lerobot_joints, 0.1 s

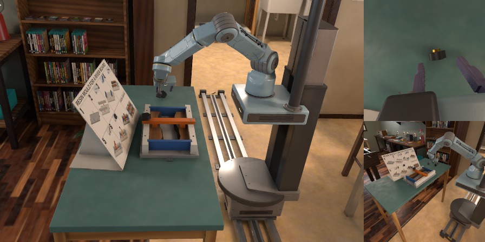R joints -44 55 -45 99 -2 45 74, 594 48 855, 9 -49 -87, -98 -19 0, 58. Torso joints 493. Base. Camera 603 1589 1555, -8 -87 -49, -100 6 5
{"j1.pos": -44.1, "j2.pos": 54.8, "j3.pos": -45.0, "j4.pos": 98.9, "j5.pos": -2.5, "j6.pos": 44.5, "j7.pos": 73.9, "grip.pos": 81, "t1.pos": 493.3, "forward.pos": 0.0, "left.pos": 0.0, "turn_left.pos": 0.0}

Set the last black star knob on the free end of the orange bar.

{"j1.pos": -42.9, "j2.pos": 56.3, "j3.pos": -44.4, "j4.pos": 99.9, "j5.pos": -1.3, "j6.pos": 41.4, "j7.pos": 74.4, "grip.pos": 71, "t1.pos": 493.3, "forward.pos": 0.0, "left.pos": 0.3, "turn_left.pos": 0.0}
